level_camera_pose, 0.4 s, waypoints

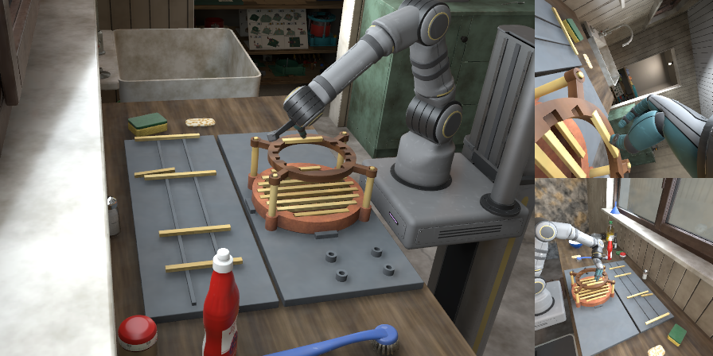R 116 602 1241, 29 87 40, -26 -34 91, 6, tips 13 25 104, 13 53 105, 5 35 60. Base. Camera 779, 3 51 86, 100 -6 0
R529651560529587540474466591006t500500500i500500500m500500500 B500500500

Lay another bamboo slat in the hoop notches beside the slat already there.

R500652532499599517481483597006t500499500i500499500m500501502
